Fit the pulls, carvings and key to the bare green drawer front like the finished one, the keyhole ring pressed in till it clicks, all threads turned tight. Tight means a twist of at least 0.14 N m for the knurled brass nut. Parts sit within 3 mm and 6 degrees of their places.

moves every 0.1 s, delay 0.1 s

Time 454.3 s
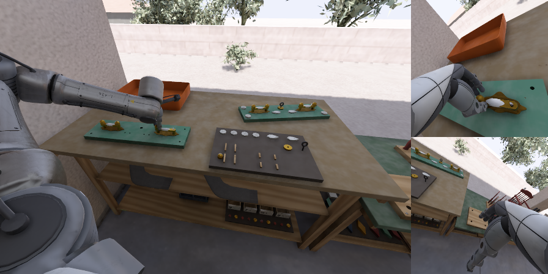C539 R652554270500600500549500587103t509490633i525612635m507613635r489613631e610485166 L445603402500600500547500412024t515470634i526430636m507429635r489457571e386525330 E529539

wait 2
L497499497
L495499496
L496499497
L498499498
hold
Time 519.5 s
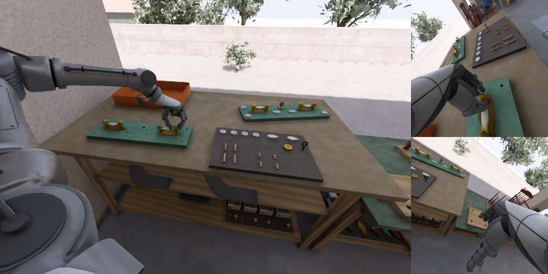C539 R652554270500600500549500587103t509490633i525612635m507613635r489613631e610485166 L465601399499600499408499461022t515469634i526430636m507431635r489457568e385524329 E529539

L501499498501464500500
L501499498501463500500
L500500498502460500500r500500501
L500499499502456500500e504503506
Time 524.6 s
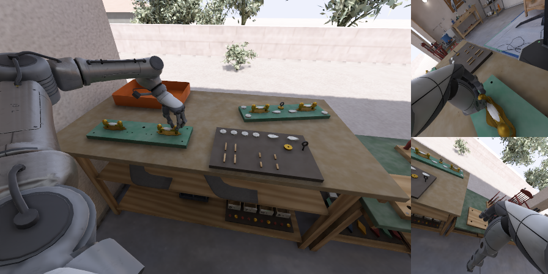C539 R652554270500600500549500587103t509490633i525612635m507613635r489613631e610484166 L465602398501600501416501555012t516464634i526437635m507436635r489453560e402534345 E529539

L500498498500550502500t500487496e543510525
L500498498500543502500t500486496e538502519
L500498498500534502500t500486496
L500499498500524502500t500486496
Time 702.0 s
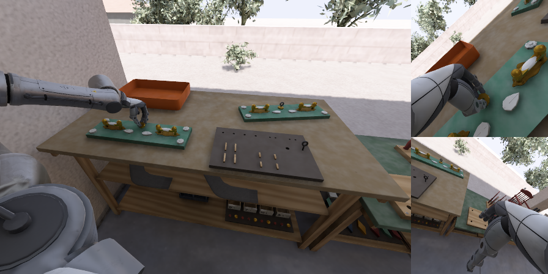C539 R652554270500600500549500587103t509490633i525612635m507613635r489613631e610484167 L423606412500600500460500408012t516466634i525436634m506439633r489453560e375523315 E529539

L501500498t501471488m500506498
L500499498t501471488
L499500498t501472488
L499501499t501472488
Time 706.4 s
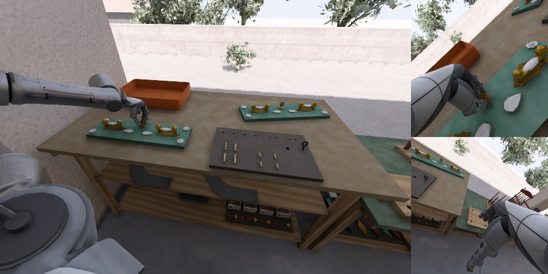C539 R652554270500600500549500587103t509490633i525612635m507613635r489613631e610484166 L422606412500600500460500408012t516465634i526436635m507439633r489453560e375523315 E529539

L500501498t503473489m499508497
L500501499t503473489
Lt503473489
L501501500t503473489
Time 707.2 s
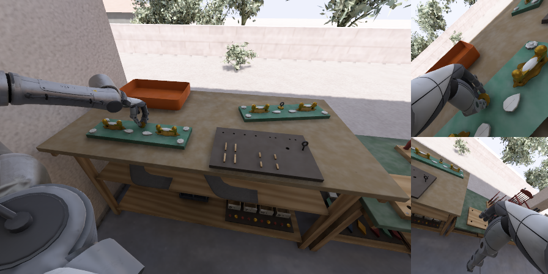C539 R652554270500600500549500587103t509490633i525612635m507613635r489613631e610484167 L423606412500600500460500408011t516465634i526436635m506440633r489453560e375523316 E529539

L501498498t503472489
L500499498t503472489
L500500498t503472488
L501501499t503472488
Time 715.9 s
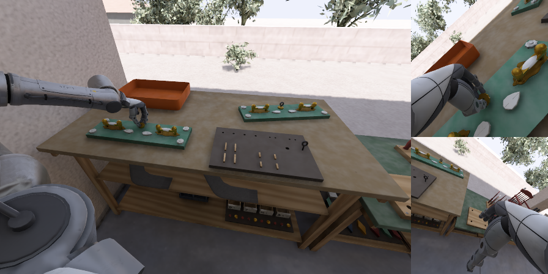C539 R652554270500600500549500587103t509490633i525612635m507613635r489613631e610484167 L422606412500600499460500408011t516466634i526437635m506440634r489453560e375523315 E529539

L499493499t503473489
L500487499t503473489
L500484499t503473489
L500487499t503472489
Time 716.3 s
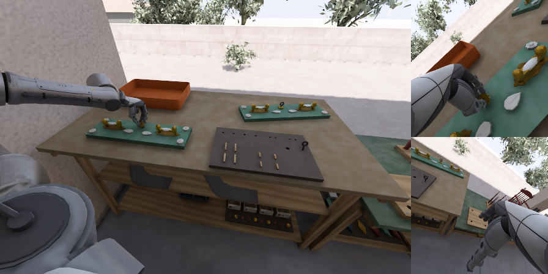C539 R652554270500600500549500587103t509490633i525612635m507613635r489613631e610484166 L422603412500600499460500408012t516465634i526436635m506439634r489453560e374523314 E529539

L501492499t503472489
L501496499t503473489
Lt503473489
Lt503473489
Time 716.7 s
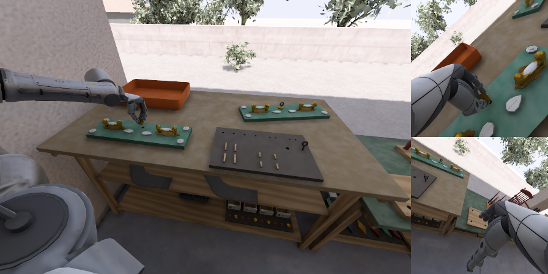C539 R652554270500600500549500587103t509490633i525612635m507613635r489613631e610484166 L422601412500600500460500408012t516465634i526436635m506439634r489453560e374522314 E529539

Lt503473489
Lt503473489
L500499499501500499500t503473489
L500500499502500499500t503473489i497514495
L499502498504500499500t503473489
L499503497506500497500t503473489
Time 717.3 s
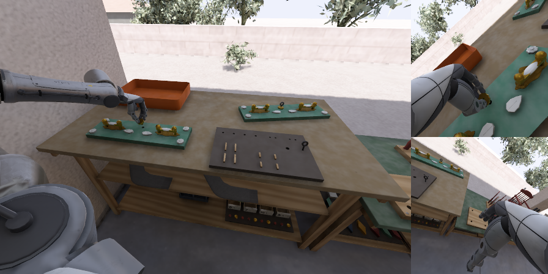C539 R652554270500600500549500587103t509490633i525612635m507613635r489613631e610484166 L422601412501600503460503408012t516465634i526436635m506439634r489453560e373522313 E529539

L499505496508499496500t503473489
L499505497508499497500t503473489
L499505496506500497500t503473489
L501504497504501498500t503473489
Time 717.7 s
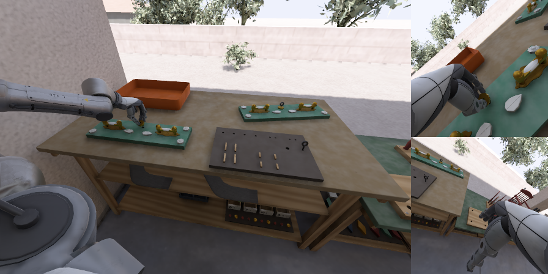C539 R652554270500600500549500587103t509490633i525612635m507613635r489613631e610484166 L422603411506599513461514409012t516465634i526436635m506439634r489453560e372523310 E529539

L501504498t503473489
L501503499t504473489m500507497
L500502499t504473489
L499501499t504473489
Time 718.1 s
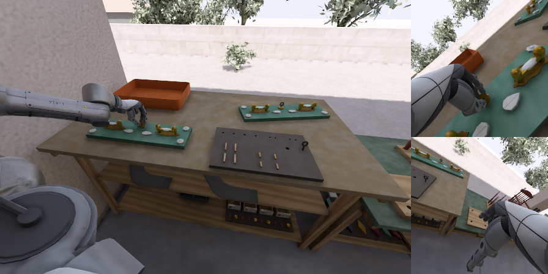C539 R652554270500600500549500587103t509490633i525612635m507613635r489613631e610484166 L422605411507599514461516409012t516465634i526436635m506439634r489453560e372523310 E529539

L500501499t504473489
L500501499t504473489
L500501498t504473489
Lt504473489
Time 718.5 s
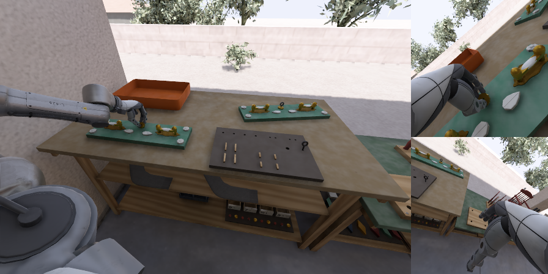C539 R652554270500600500549500587103t509490633i525612635m507613635r489613631e610484167 L422606411507599514461516409012t516465634i526436635m506439634r489453560e372523310 E529539

L500500499498500500500t504473489
L500500501496500502500t504473489
L501500501494500503500t504473489
L501501502493500503500t504473489m500506497
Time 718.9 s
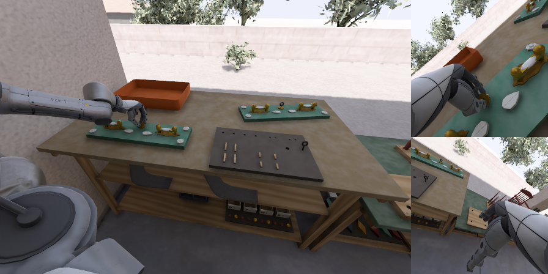C539 R652554270500600500549500587103t509490633i525612635m507613635r489613631e610484167 L422606411505599509461510409012t516465634i526436635m506439634r489453560e373523312 E529539

L501501502493500503500t504473489
L501501502494500503500t504472489
L501501501496500502500t504472489
Lt504472488i497514494
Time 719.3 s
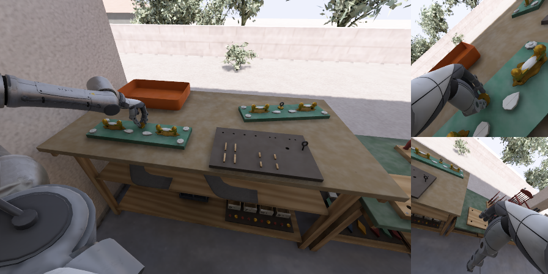C539 R652554270500600500549500587103t509490633i525612635m507613635r489613631e610484167 L422606412501600501460501408011t516465634i526436635m506440633r489453560e374523315 E529539

Lt504472488m500505498
Lt504472488
Lt504472489
Lt504472488
Lt504472488
Lt504472488
Lt504472488
Lt504472489
Lt504472489
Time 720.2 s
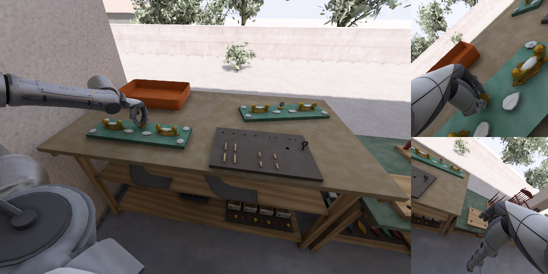C539 R652554270500600500549500587103t509490633i525612635m507613635r489613631e610484167 L422606412501600501460501408011t516466634i525437634m506440633r489453560e374523315 E529539

Lt504472489
Lt504472489
Lt504472488m500504499
Lt504472488
L500499500t504472489
Lt504472488
L501499499t504472488i498514495
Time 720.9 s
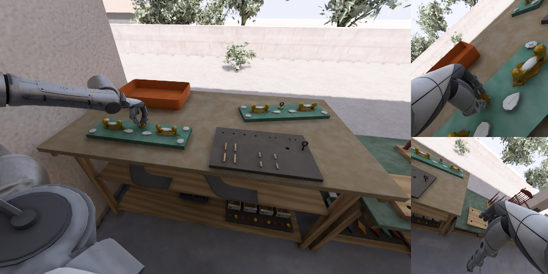C539 R652554270500600500549500587103t509490633i525612635m507613635r489613631e610484167 L422606412501600500460501408012t516466634i525437634m506439634r489453560e375523315 E529539

L501498498500500500500t504472488
L500498498t504472489m500505498
L499498499t504472489
L498497499t504473489
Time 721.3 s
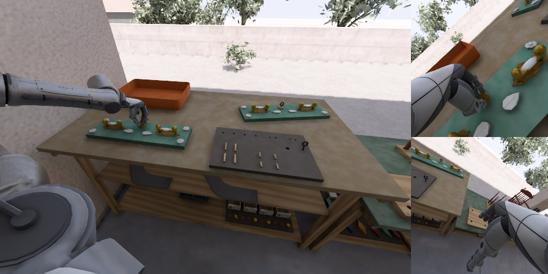C539 R652554270500600500549500587103t509490633i525612635m507613635r489613631e610484166 L422606412501600500460501408012t516465634i525436635m506439634r489453560e374523314 E529539

L499498499t504473489i497516494
L500500499t504473489
L500501499t504473489
L500501499t504473489
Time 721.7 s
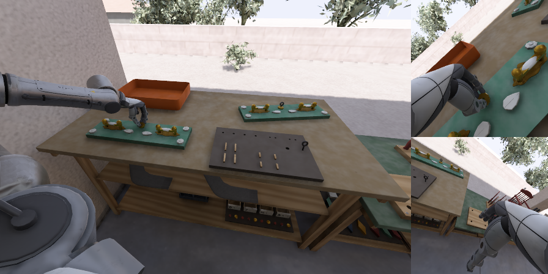C539 R652554270500600500549500587103t509490633i525612635m507613635r489613631e610484166 L422606412501600500460501408012t516465634i525436635m506439634r489453560e374523315 E529539

L500502499t504473489
Lt504472489
L499500500t504472489
L500499501t504472488
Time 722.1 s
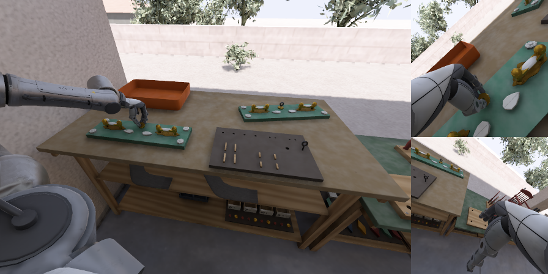C539 R652554270500600500549500587103t509490633i525612635m507613635r489613631e610484167 L422606412501600500460501408012t516465634i525436635m506439634r489453560e374523315 E529539

L500499501t504472488
Lt504472488i498515494
L501498501t504472488
L501498500t504472488
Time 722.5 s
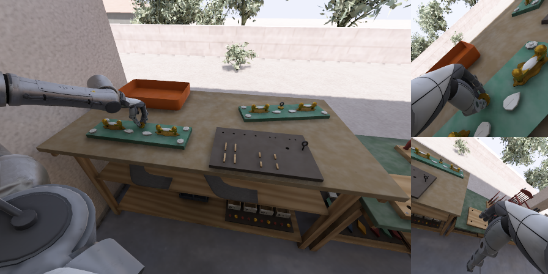C539 R652554270500600500549500587103t509490633i525612635m507613635r489613631e610484167 L422605412501600500460501408012t516465634i525436635m506439634r489453560e375523315 E529539

L501500498t504472488
L500501498t504472488
L500501498t504472489
L500502499t504472488
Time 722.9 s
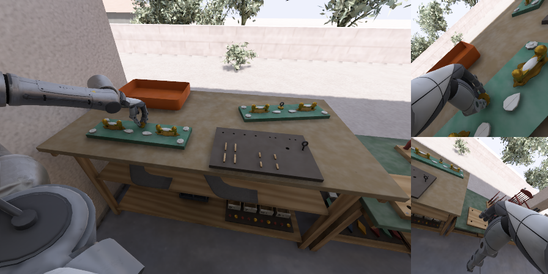C539 R652554270500600500549500587103t509490633i525612635m507613635r489613631e610484167 L422606412501600501460501408012t516465634i525436635m506439634r489453560e375523315 E529539

L501501499t504472488
L502500498t504472488
Lt504472488
L501498499t504472488
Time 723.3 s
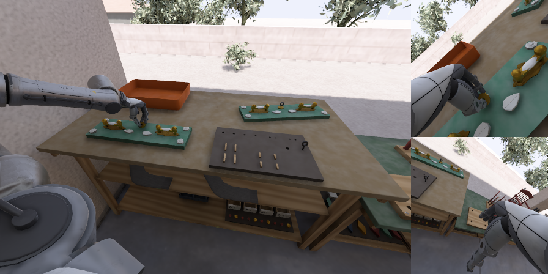C539 R652554270500600500549500587103t509490633i525612635m507613635r489613631e610484167 L423606412501600501460501408012t516465634i525436635m506439634r489453560e375523315 E529539

L501498498t504472488
Lt504472488
L501500498t504472488
L500500498t504472488i497516493
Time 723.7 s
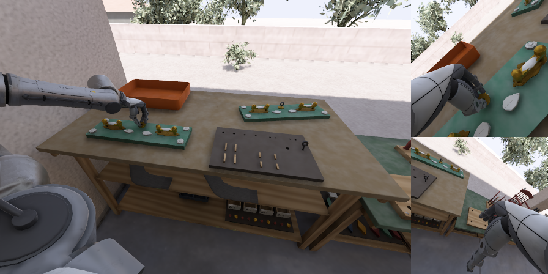C539 R652554270500600500549500587103t509490633i525612635m507613635r489613631e610484166 L423606412501600501460501408012t516465634i525436635m506439634r489453560e374523315 E529539

L500501498t504472488
Lt504472488
L501501499t504472488m500504499
Lt504472488
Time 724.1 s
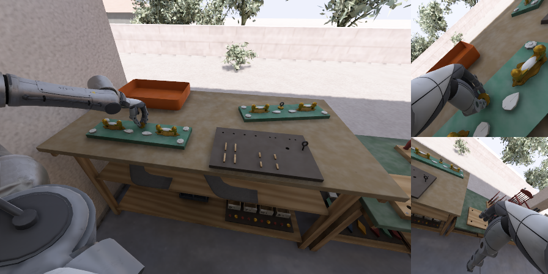C539 R652554270500600500549500587103t509490633i525612635m507613635r489613631e610484167 L422606412501600501460501408012t516465634i525436634m506439634r489453560e374523315 E529539

L501502499t504472488i497515494
L500502499t504472488
L500501499t504472488
Lt504472488
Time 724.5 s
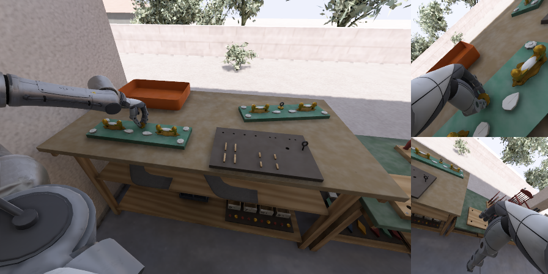C539 R652554270500600500549500587103t509490633i525612635m507613635r489613631e610484167 L422606412501600501460501408012t516465634i524436634m506439634r489453560e374523315 E529539

Lt504472488
Lt504472488
Lt504472488
Lt504472488
L500500499t504472488
Lt504472488
L498501498t504472488
Lt504472488
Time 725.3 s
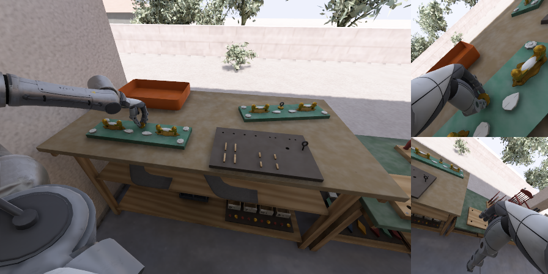C539 R652554270500600500549500587103t509490633i525612635m507613635r489613631e610484167 L422606412501600501460501408012t516465634i524436634m506439634r489453560e374523315 E529539

L498500498t504472488
L497499499t504472488
Lt503472488
L498498500t503472488
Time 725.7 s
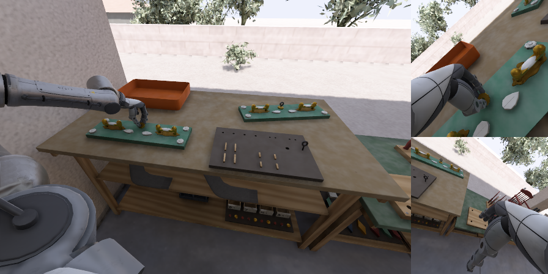C539 R652554270500600500549500587103t509490633i525612635m507613635r489613631e610484166 L422606411501600500460501408012t516465634i524436635m506438634r489453560e374523314 E529539

Lt503472488
L500499499t503472488m500506498
L500500499t503472488
L500501499t503472488
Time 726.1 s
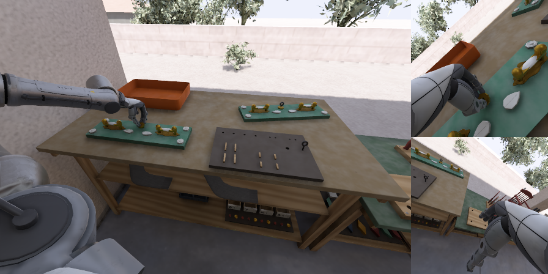C539 R652554270500600500549500587103t509490633i525612635m507613635r489613631e610484166 L422606412501600500460501408012t516465634i524436635m506438635r489453560e374523314 E529539

L500502499t503472488
Lt503472488
Lt503472488
Lt503472488
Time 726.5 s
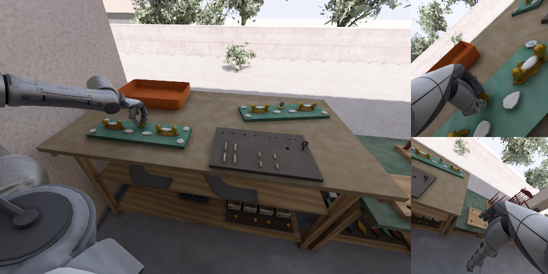C539 R652554270500600500549500587103t509490633i525612635m507613635r489613631e610484167 L422606412501600500460501408012t516465634i524436635m506438635r489453560e374523315 E529539

Lt503472488
Lt503472488
L500501500t503472488
L500500500t503472488
L501499500t503472488
L501500500t503472488
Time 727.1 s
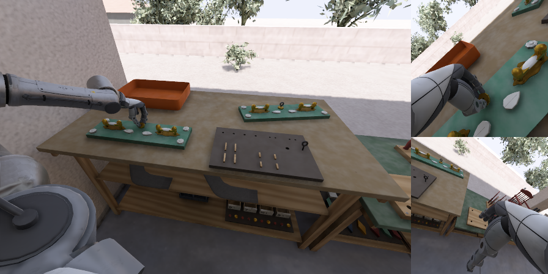C539 R652554270500600500549500587103t509490633i525612635m507613635r489613631e610484167 L422606412501600500460501408012t516465634i524436635m506438635r489453560e374523315 E529539

Lt503472488
L500501499t503472488
L500502499t503472488m500506497
Lt503472488
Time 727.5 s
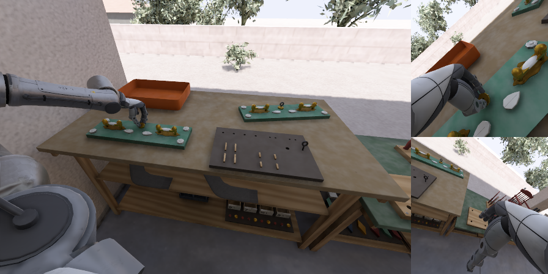C539 R652554270500600500549500587103t509490633i525612635m507613635r489613631e610484167 L422606412501600500460501408012t516465634i524436635m506439635r489453560e374523315 E529539

L502500501t503472488
L501500500t503472488
Lt503473489i499513495m500510494
L500501499t503473489
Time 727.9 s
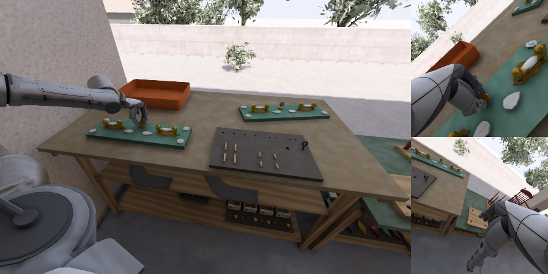C539 R652554270500600500549500587103t509490633i525612635m507613635r489613631e610484167 L422606412501600500460501408012t516466634i525436634m506439634r489453560e375523315 E529539

Lt503473489m500509495
Lt503473489
L501500500t503473489
L502499500t503473489
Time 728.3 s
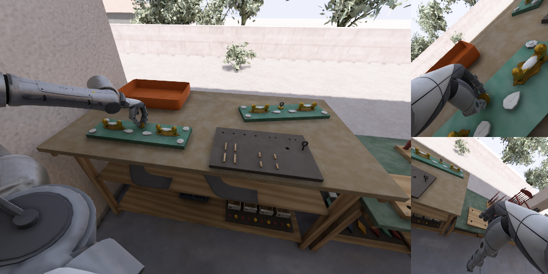C539 R652554270500600500549500587103t509490633i525612635m507613635r489613631e610484167 L422606412501600500460500408012t516466634i526437634m507439634r489453560e375523315 E529539

Lt503473489
L501500499501500500500t503473489
Lt503473489
L501501499t503473489
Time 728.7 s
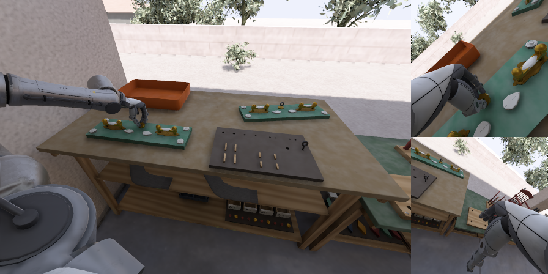C539 R652554270500600500549500587103t509490633i525612635m507613635r489613631e610484167 L422606412501600500460501408012t516466634i526437634m507439634r489453560e374523315 E529539

Lt503473489
L502501499t504473489m499508496
L502500500t504473489
L501500499t504473489
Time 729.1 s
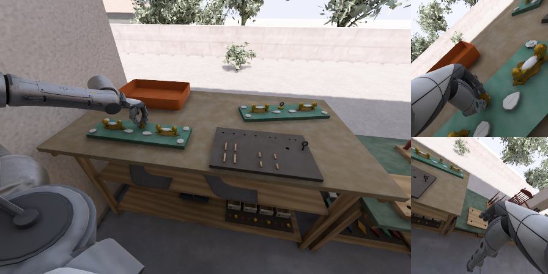C539 R652554270500600500549500587103t509490633i525612635m507613635r489613631e610484167 L422606412500600500460501408012t516466634i526437634m506440634r489453560e375523315 E529539

Lt504473489
Lt503473489m500509495
L500501499t503473489
Lt503473489
L502499499t503473490
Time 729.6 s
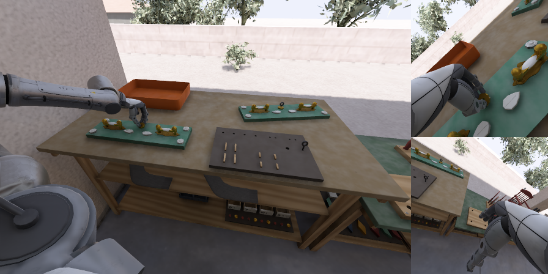C539 R652554270500600500549500587103t509490633i525612635m507613635r489613631e610484167 L422606412501600501460501408012t516466634i526437634m506440634r489453560e374523315 E529539

Lt503473490
L501500499t503473489
Lt503473489i498512496
L500501499t503473489
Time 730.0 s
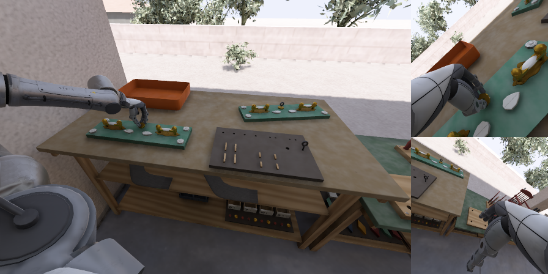C539 R652554270500600500549500587103t509490633i525612635m507613635r489613631e610484167 L422606412501600501460501408012t516466634i526436635m506439633r489453560e374523315 E529539

Lt503473489
L501501499t503473489
L502500498t503473489
L503500498t503473489
L503499498t503473489i497513495
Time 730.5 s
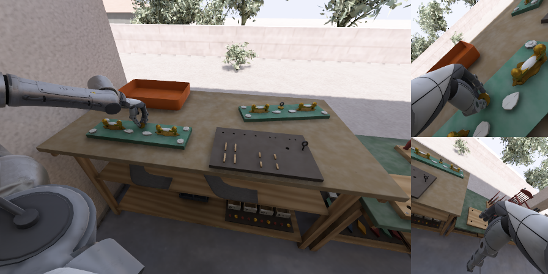C539 R652554270500600500549500587103t509490633i525612635m507613635r489613631e610484167 L422606412501600501460501408011t516465634i526436635m506440633r489453560e374523315 E529539

L503498497t503473489
L501499498t503473489m500508496
L500499499t503474489
L500500499t503473489
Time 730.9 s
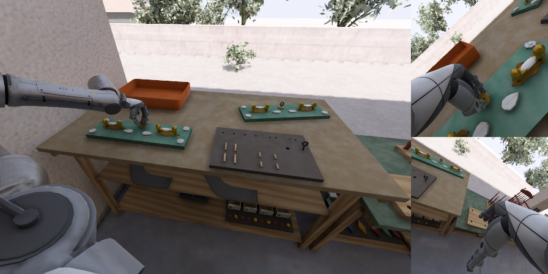C539 R652554270500600500549500587103t509490633i525612635m507613635r489613631e610484166 L423606411501600501460501408012t516465634i526436635m507439633r489453560e374523314 E529539

L500501499t503474489
Lt503474490
Lt503474490
L500501498t503474490
L500500497t503474490
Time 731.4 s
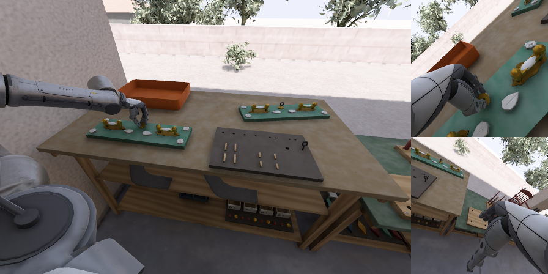C539 R652554270500600500549500587103t509490633i525612635m507613635r489613631e610484167 L422606411501600501461501408011t516465634i526436635m507439633r489453560e374523315 E529539

Lt503474490i497514495
L498498498t503474490
L499498497t503474490
L500499498t503474490i497515494
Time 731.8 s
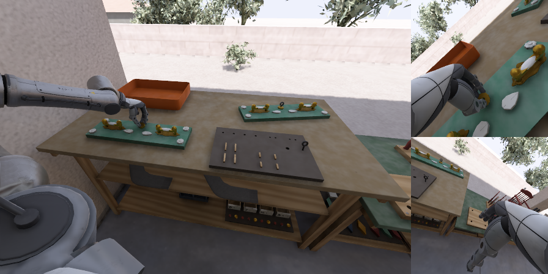C539 R652554270500600500549500587103t509490633i525612635m507613635r489613631e610484166 L422606411501600501460501408012t516465634i526435635m507439633r489453560e374523314 E529539

L500500499t503475490
L500501499t503474489
L500502499t503474489
L499502498t503474489
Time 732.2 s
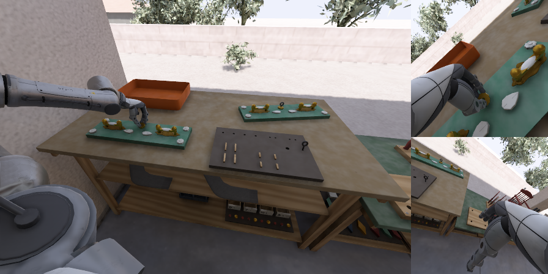C539 R652554270500600500549500587103t509490633i525612635m507613635r489613631e610484167 L422606411501600501460501408011t516465634i525436635m507439633r489453560e374523315 E529539

L498500498t503474490
L498499499t503474490
L499500500t503474490
Lt503474490m499508497
L499501499t503474489
